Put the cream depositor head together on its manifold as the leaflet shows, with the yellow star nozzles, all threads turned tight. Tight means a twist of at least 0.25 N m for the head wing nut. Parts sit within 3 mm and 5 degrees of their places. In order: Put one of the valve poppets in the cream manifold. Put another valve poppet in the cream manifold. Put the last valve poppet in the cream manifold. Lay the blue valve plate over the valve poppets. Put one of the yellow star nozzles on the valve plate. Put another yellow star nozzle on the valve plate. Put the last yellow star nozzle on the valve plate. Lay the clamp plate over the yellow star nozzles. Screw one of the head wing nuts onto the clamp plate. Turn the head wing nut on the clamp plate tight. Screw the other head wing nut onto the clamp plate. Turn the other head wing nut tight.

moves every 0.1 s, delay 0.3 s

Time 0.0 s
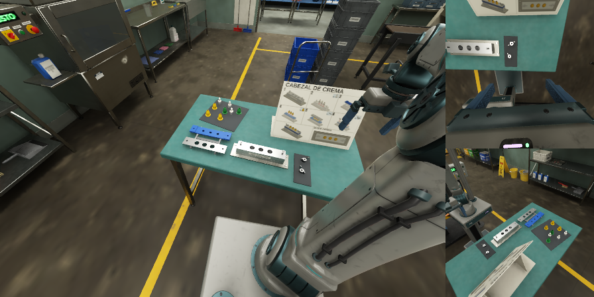C552 R608589339500600500598500482110e552519271

hold
B500500502
B500500509
B500500519
B500500530
B500500539
R499500501 B500500548
B500500556
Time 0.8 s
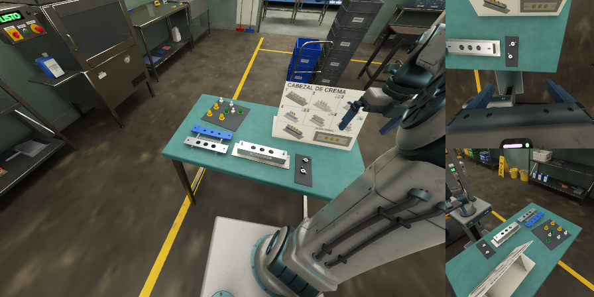C552 R608589339500600500598500482110e552519272

B500500563
B500500569
B500500575
B500500580
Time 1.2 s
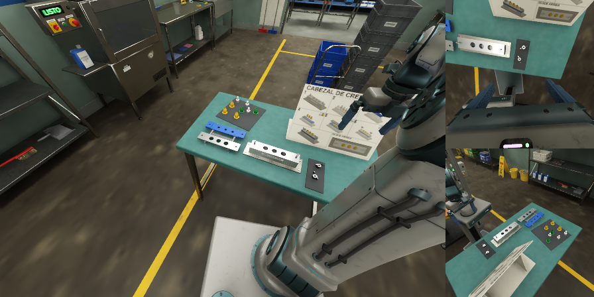C552 R608589339500600500598500482110e552519272

R499500500 B500500583
B500500586
B500500588
B500500589
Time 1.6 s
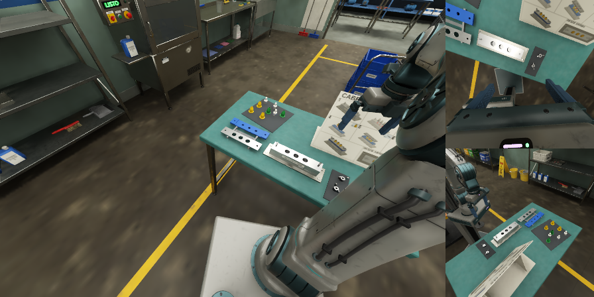C552 R608589339500600500598500482110e552519272

B500500588
B500500587
B500500584
B500500580
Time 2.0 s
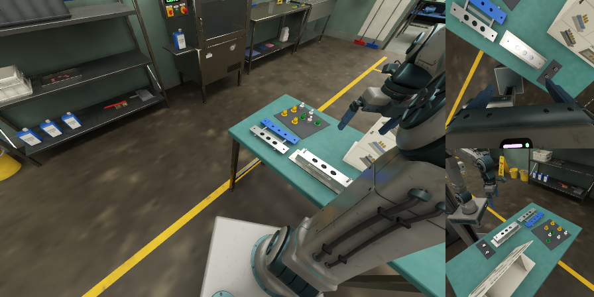C552 R608589339500600500598500482110e551519272

B500500574
B500500568
B500500561
B500500554
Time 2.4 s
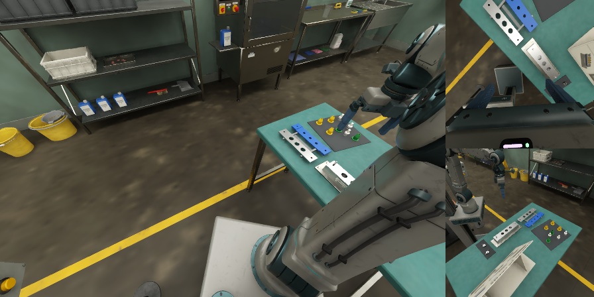C552 R608589339500600500598500482110e552519272

B500500545
R501500499 B500500536
B500500527
B500500518
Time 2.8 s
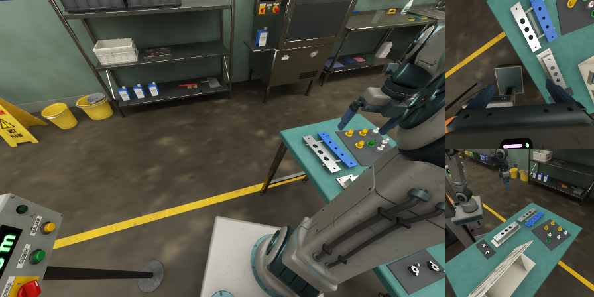C552 R608589339500600500598500482110e552519272

R501500500
B505500501
B515500499
B528500499
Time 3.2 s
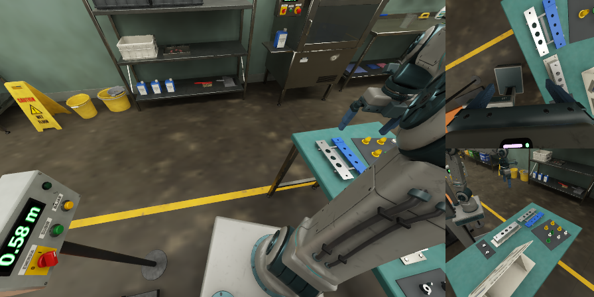C552 R608589339500600500598500482110e552519271

B540500499
B550500499
B558500500
R500500501 B564500500
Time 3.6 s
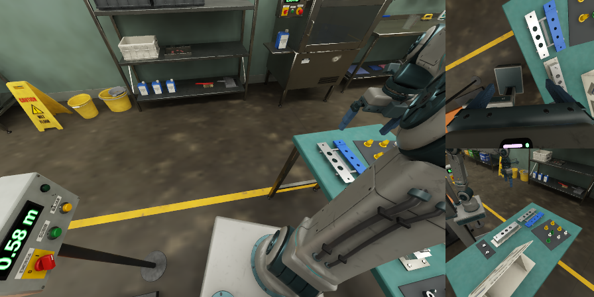C552 R608589339500600500598500482110e553519274

B568500500
B570500499
B570500499
B567500499
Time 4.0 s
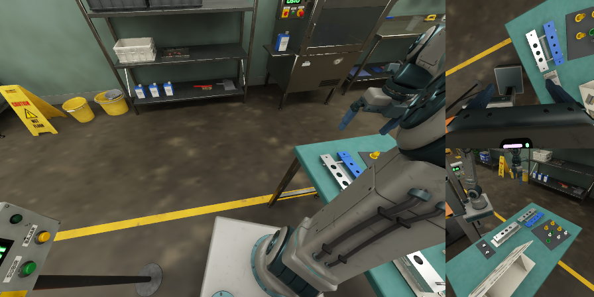C552 R608589339500600500598500482110e553519275

B561500500
B553500500
B544500500
B533500500
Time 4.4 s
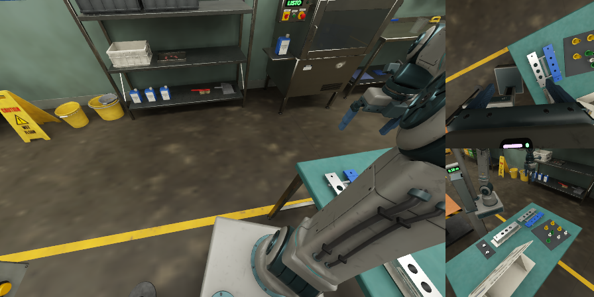C552 R608589339500600500598500482110e553519274

B521500500
B509500499
B503500495
B501500485
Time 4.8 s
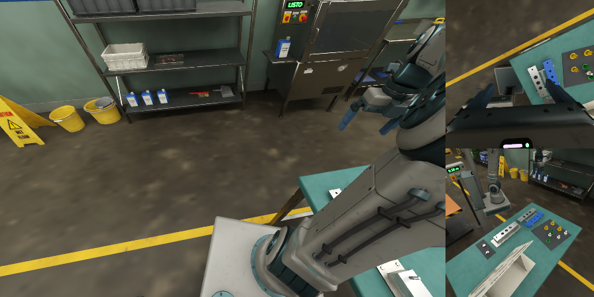C552 R608589339500600500598500482110e552519272

B502500473
R501500500 B503500460
R501500499 B505500451
R501500499 B506500442
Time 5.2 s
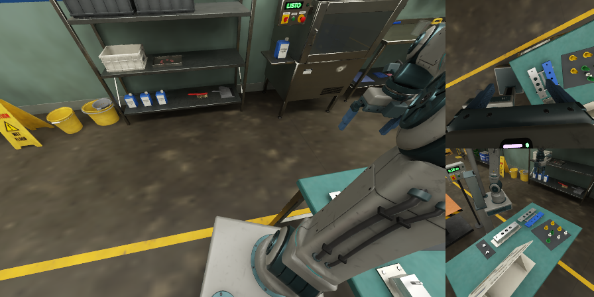C552 R608589339500600500598500482110e553519271

B507500434
R501500500 B508499427
B508499421
B508499417
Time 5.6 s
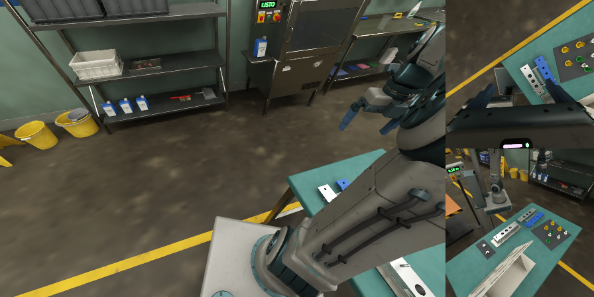C552 R608589338500600500598500482110e553519271

B509499415
B509499414
B509499415
B508499417
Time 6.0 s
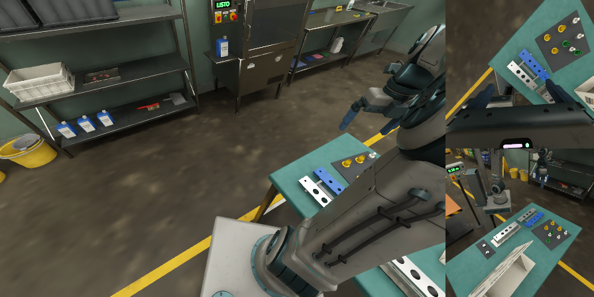C552 R608589338500600500598500482110e553519271

B508499422
B507499427
B507499434
B506500442
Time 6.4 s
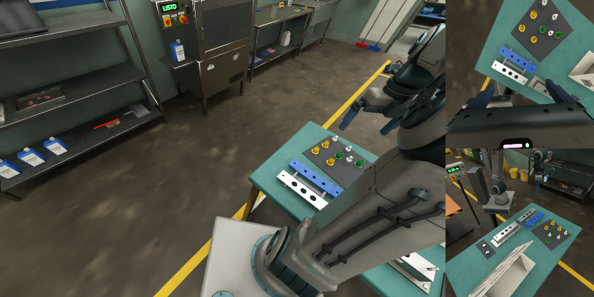C552 R608589338500600500598500482110e553519271

B505500452
B504500462
R499500500 B503500473
B502500484
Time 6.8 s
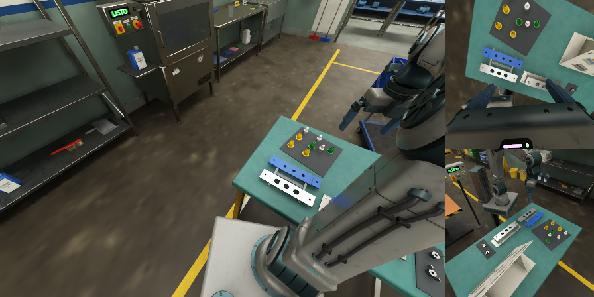C552 R608589338500600500598500482110e553519271

R499500501
hold
hold
hold
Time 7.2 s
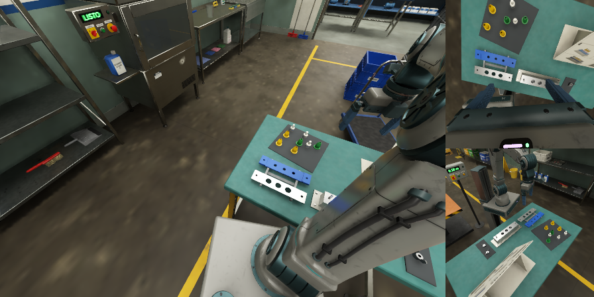C552 R608589339500600500598500482110e552519271

R501509508500504500494
R502519516500509500484
R504530525500514500500
R505535530500517500490
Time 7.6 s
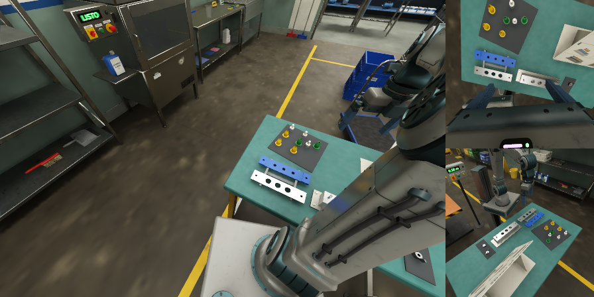C552 R608589339500600500598500481110e553519272

R504538532500519500500
R505539533500520500490
R505540533500520500500
R505539533501519500490
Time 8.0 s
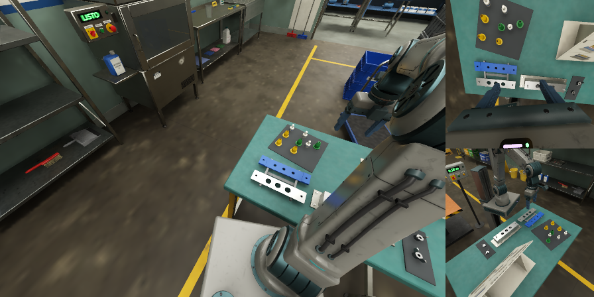C552 R610601349500600500592500462084e559523283

R504539533501519500500
R505539533501519499490
R505540533500519499500
R505539533500519500490
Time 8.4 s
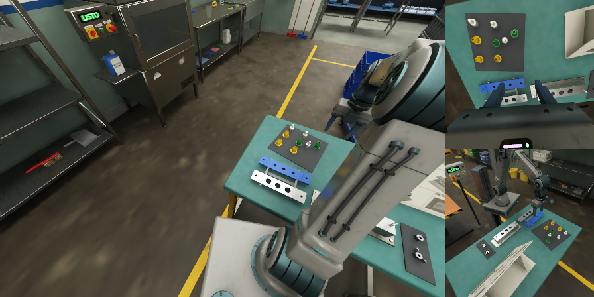C552 R612617363499600500578500438064e565529297

R504539533501519500500
R505539532501519500491
R504538531501518499500
R504536528500517499500
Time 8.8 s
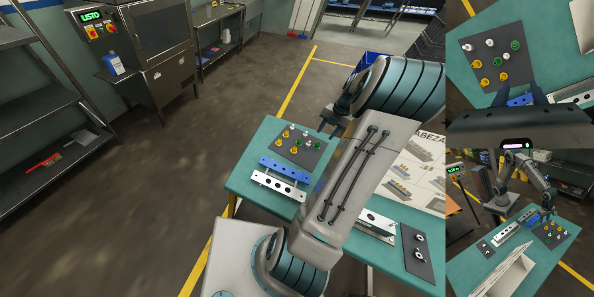C552 R614633376500600499558500419044e570540311

R502530519500511500500
R501523509501505500500
R501512502
R500504500
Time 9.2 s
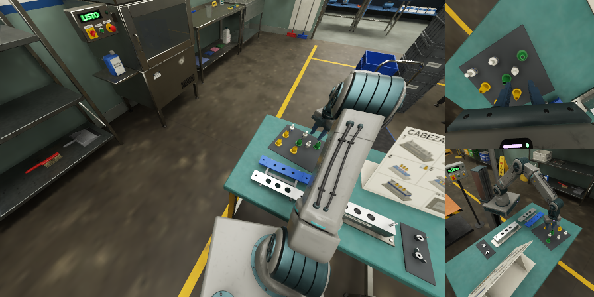C552 R616649388500600499536499407035e573552323

hold
hold
R500509500
R500519501
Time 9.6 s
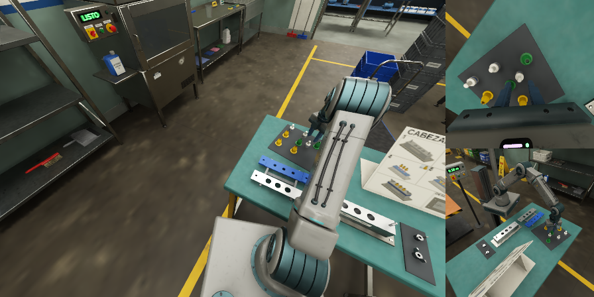C552 R616653389500600500534500406035e573553325

R500523501
R501518500
R500509499
R500503500
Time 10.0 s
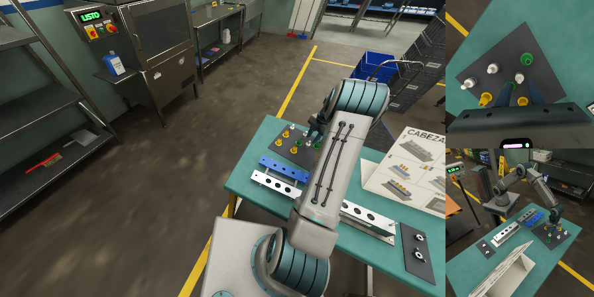C552 R616658390500600500534500406035e574556326

hold
R500500500500500500471
hold
hold
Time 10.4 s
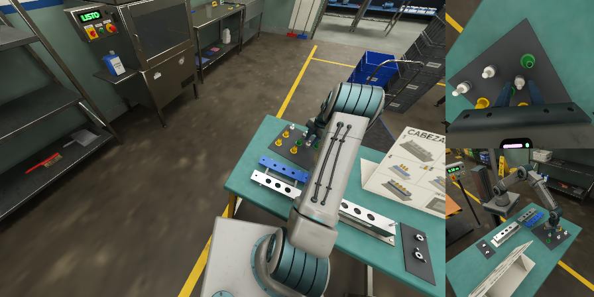C552 R616662390500600500535500406035e574557327

hold
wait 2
R500487500
R500473500
R500458499
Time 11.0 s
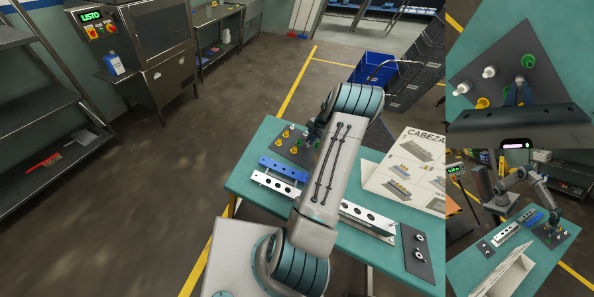C552 R616662390500600500534500406011e575557327

R501453494
R505455481
R509465466
R512480453
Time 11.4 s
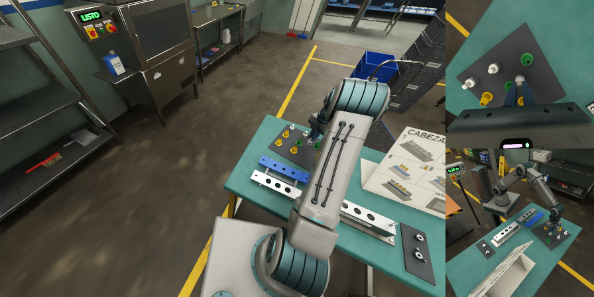C552 R616650389500600500535500406011e572550322

R513493448
R514500446
R514501445
R514500445
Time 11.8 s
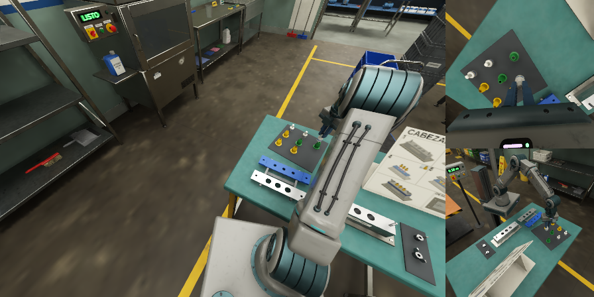C552 R619638375500600501535501406011e571539311

R514500445
R514500445
R514501445
R514501445
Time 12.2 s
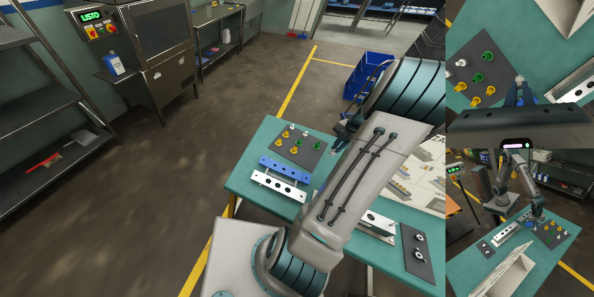C552 R625638353500600501535501406011e571532299

R514501445
R514500445
R514500445
R514500445
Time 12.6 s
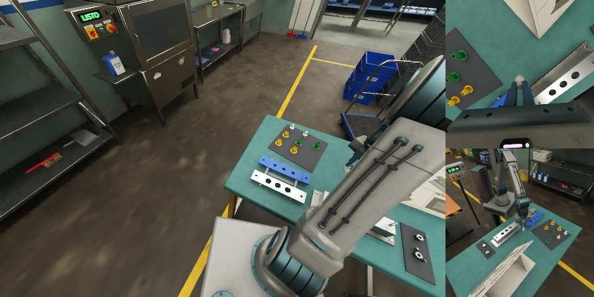C552 R630639330500600501535501406011e571528288

R514501446
R513506450
R511512457
R507518473499500500500
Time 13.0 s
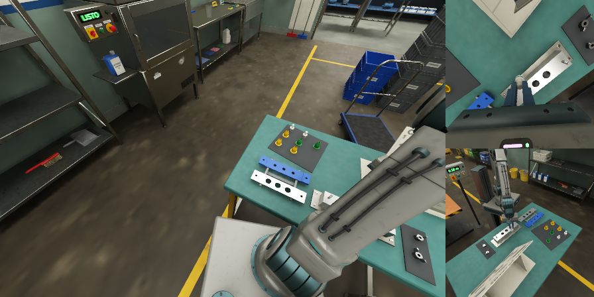C552 R636639307500600501535501406011e572525280

R503519488
R500514498
hold
hold
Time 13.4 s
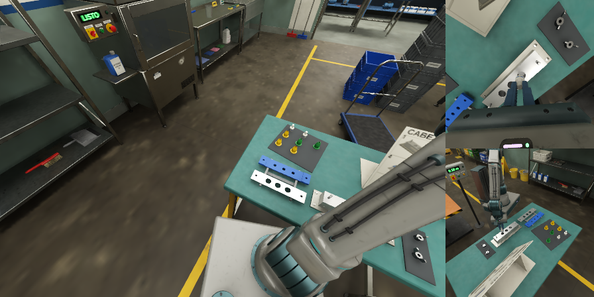C552 R639644293500600500535500406011e577527278

hold
R499504501
R498508500
R498510500
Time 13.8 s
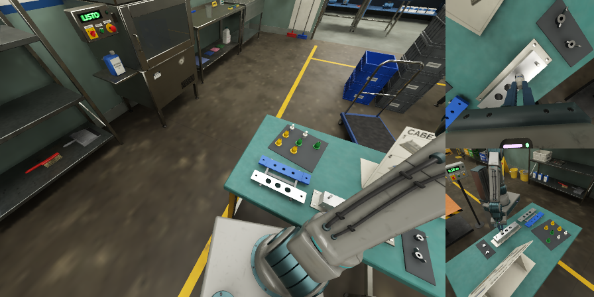C552 R639646293500600500535500406011e577527278

R499510500
R500514500
R500518500
R500518500
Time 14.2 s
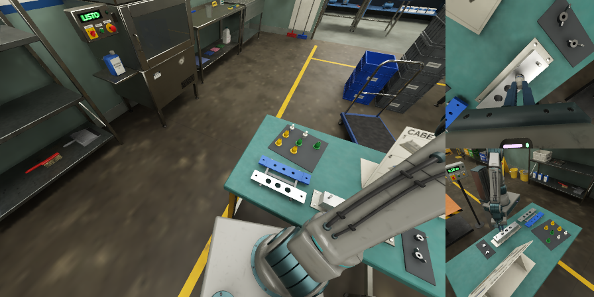C552 R639650293500600500535500406011e579528280

R500513500
R500507500
R500503500
hold
